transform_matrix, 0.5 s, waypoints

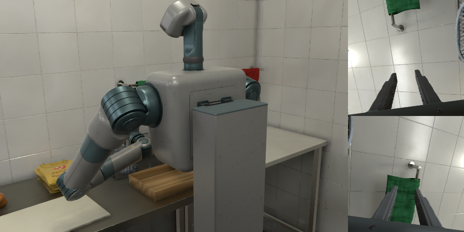R 711 -254 316, 95 -2 31, -31 0 95, 43. L 661 -20 317, 95 -1 31, 31 0 -95, 45. Base. Camera -790 672 710, 80 -56 -24, -58 -81 -2
right matrix: 0.017 -0.308 0.951 0.711 1.000 0.005 -0.016 -0.254 0.000 0.951 0.308 0.316; gripper: 0.043
left matrix: -0.015 0.308 0.951 0.661 -1.000 -0.004 -0.014 -0.020 0.000 -0.951 0.308 0.317; gripper: 0.045
base: 0.000 0.000 0.000

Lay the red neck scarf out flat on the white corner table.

right matrix: 0.017 -0.303 0.953 0.711 1.000 0.006 -0.016 -0.256 -0.001 0.953 0.303 0.316
left matrix: -0.014 0.313 0.950 0.661 -1.000 0.002 -0.015 -0.021 -0.007 -0.950 0.312 0.317
base: -0.014 -0.148 -0.043
